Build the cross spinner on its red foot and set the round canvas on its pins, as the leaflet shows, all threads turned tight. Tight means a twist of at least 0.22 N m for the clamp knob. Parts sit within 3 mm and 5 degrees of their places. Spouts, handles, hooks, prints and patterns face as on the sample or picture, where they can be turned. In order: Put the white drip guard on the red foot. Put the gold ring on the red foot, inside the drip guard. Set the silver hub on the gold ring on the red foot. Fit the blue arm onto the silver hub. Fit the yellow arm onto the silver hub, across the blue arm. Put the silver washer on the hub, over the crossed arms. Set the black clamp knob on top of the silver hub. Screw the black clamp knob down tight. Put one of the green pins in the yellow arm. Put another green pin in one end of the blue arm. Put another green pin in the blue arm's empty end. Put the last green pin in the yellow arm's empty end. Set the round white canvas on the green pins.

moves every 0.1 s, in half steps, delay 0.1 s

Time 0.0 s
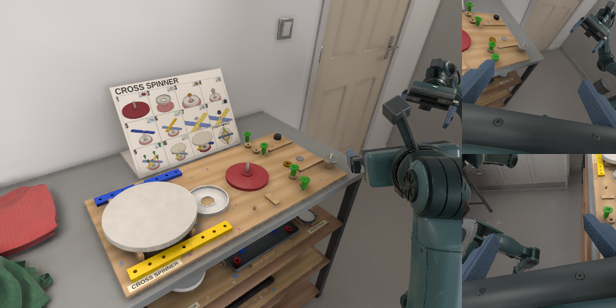C532 R634588437445538426419498559110e720615462 L571568362523535591595473486110e567618284

hold
B500501500
B501505500
B503510500
B504515500
B505519500
B506524499
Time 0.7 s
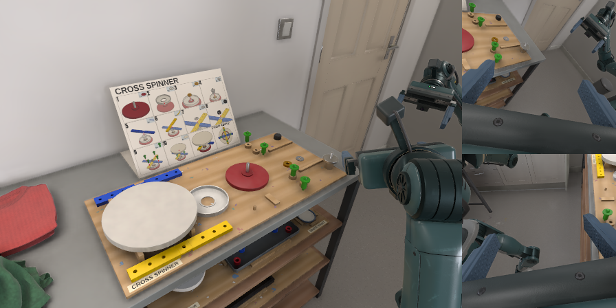C532 R630588436445538426419498559110e716615460 L567568361523535591595473486110e563618282

B508528499
B508530500
B509533500
B509535499
B510537499
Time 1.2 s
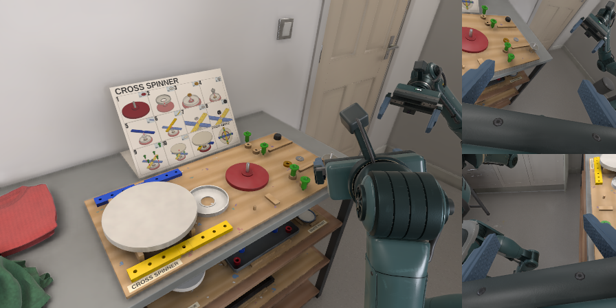C532 R616588429445538426419498559110e702615453 L553568354523535591595473486110e549618275

B510537500
B510537500
B510536499
B509535499
B509534500
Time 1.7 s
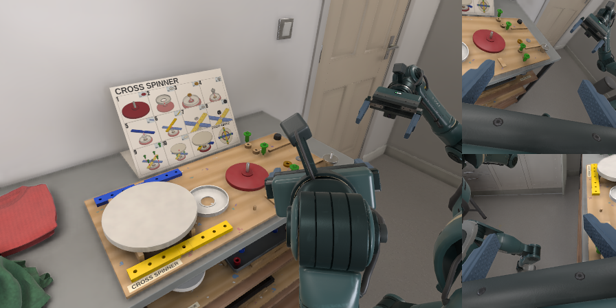C532 R598588420445538426419498559110e684615445 L534568345524535591595473486110e530618267

B508531500
B507528499
B506524499
B506520500
B505515500
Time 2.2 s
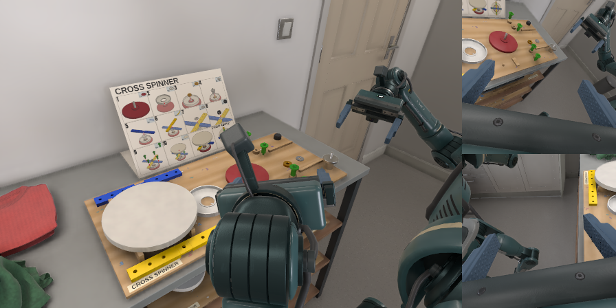C532 R583588413445538426419498559110e669615437 L519568339524535590595473485110e515618260

B503511500
B501506500
hold
hold
hold
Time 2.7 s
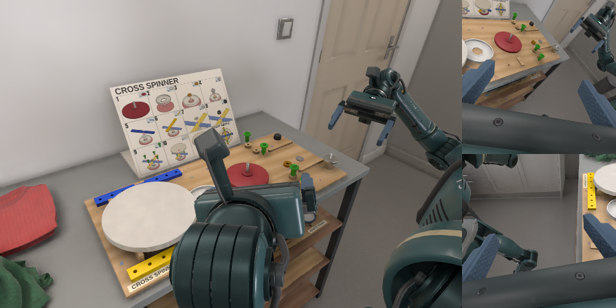C532 R578588411445538426419498559110e664615435 L514568336524535590595473485110e510618258

hold
hold
R496506508501506497460 L498512516498498501460
R492514517502514496460 L495526535496496505460
R487524528501522494460 L490544557494496506460
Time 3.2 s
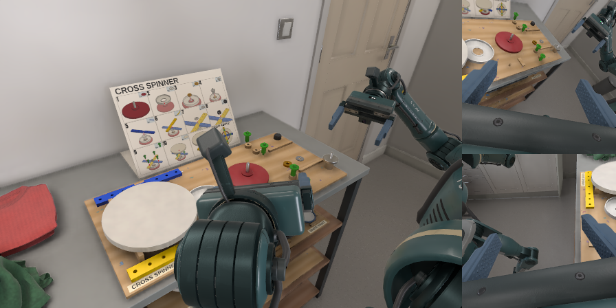C532 R577589412443539428421499562101e664614435 L514570339523536590596474487099e510618258

R480530535502528492460 L488556571493494507460
R477534542502530489460 L486562579491492508460
R479536543502532489468 L485564582492492510460
R480536545502534489500 L486564584492492510460
R479536543503534491500 L486564584491492511464
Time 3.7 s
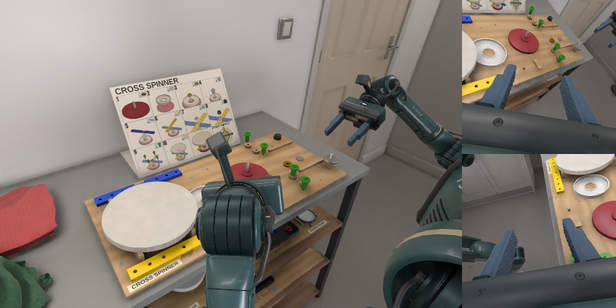C532 R573598423430546446441504580056e670614434 L511585359515544589598480494054e509615257

R480538545503534491500 L485564585491490511500e464468529
R480538545502534489500 L485564585492490510500e469500557
R481536544502534489500 L485564585492492510500e476528579
R481536544502534489500 L485564585492492510500
R482536546502534489500 L486564587492492510500
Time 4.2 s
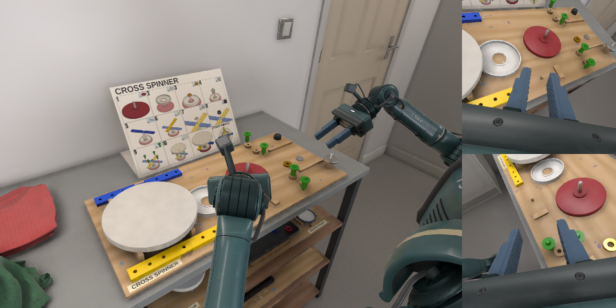C532 R567608435422555471469506595047e674614433 L507602382503552585599490502023e501611268

R482536546503534491500 L486562587492492510500
R482536546503534491500 L487560581491492508500
R484536544502534489500 L487556574491492508500
R484536544502534489500 L490542557493494507500
R484536544502534489500 L492528539496496505500
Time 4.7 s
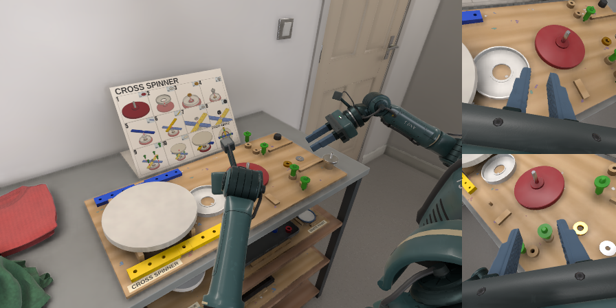C532 R563618447423563497501506600047e673614434 L504618403493558581600498510023e501621291

R484536544502534489500 L495512518
R484536544503534491500
R486534541503532491500 L500500500
R490532538503528491500
R491524530502522492500
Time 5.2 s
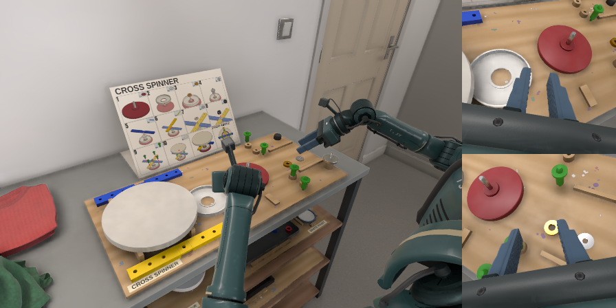C532 R559628459432570521531502595047e666616434 L503621407491559580599500511023e502623296

R495516518501514494500
R498506508502508499500
hold
R500500500500500500500
hold
R500502500 L498502501
R501510497 L498512504
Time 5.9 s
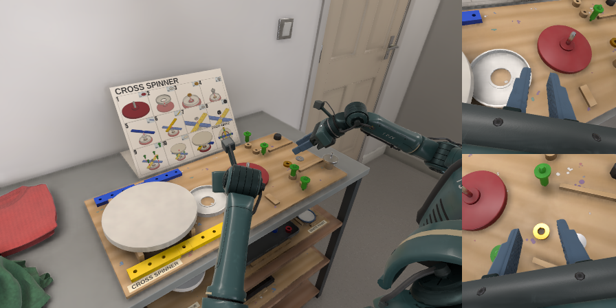C532 R558631462436572528540500592047e663617434 L503621407491559580599500511023e502623296

R502520496 L496524505500498500500
R502524496500498500500 L496536508
R501520497 L497542509
R501512497 L496536508
L496526505
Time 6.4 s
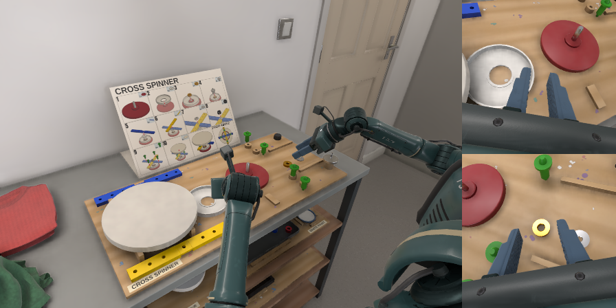C532 R559635462436572527539500592047e664619433 L502628408491559580599500512023e504626295

R500500500 L499512503
L500504500
hold
hold
L497512507
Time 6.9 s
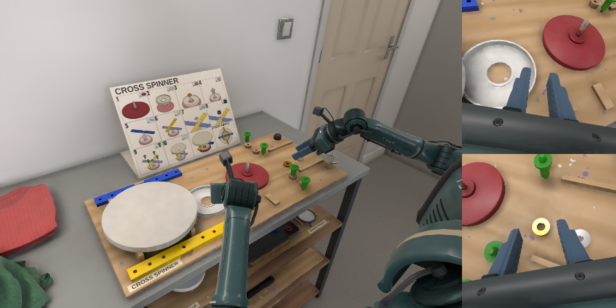C532 R559636461436572527539500592047e664619433 L501631409491559580599500512023e505627295

L498528516
L498540523
L497544524
L497538521
L500528514
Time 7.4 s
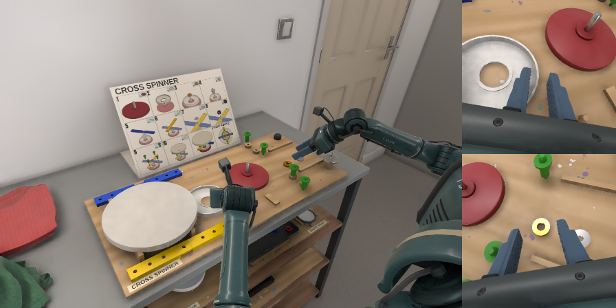C532 R559636461436572527539500592047e664619433 L501640414491559580599500512023e507629297

L500514507
hold
hold
L500500500500500500497
L500500500500500500496
hold
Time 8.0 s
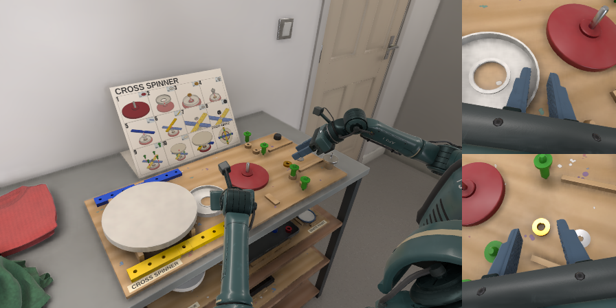C532 R559636461436572527539500592047e664619433 L501643415491559580599500512022e509631299

L500500500500500500497
hold
L500500500500500500497
hold
L500500500500500500497
